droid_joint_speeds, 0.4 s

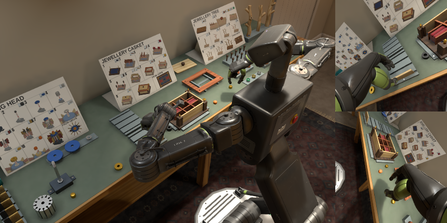R joints 102 88 -110 126 95 -47 -16, 372 -283 128, 2 1 -100, 65 76 2, 18, tips 15 24 124, 16 70 126, 6 43 74, -10 40 66, -22 39 59. L joints 73 77 -84 136 45 -69 70, 399 269 108, 0 -1 -100, -100 -4 0, 31, tips 15 -24 124, 24 -70 126, 7 -70 126, -9 -40 66, -21 -40 59. Torso joints 394. Base. Camera -391 886 1125, 56 -50 -67, -67 -74 -1

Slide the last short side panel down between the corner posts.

[0.00, 0.00, 0.00, 0.00, 0.00, 0.01, 0.00, 0.81, 0.000, 0.000, 0.000, 0.000, 0.000, 0.000, 0.000, 0.000, 0.000, 0.000, 0.000, 0.000, 0.000, 0.000, 0.000, -0.04, -0.01, 0.02, -0.01, -0.02, 0.00, 0.01, 0.67, 0.000, 0.000, 0.000, 0.000, 0.000, 0.000, 0.000, 0.000, 0.000, 0.000, 0.000, 0.000, 0.000, 0.000, 0.000, 0.002, 0.000, 0.000, 0.000]
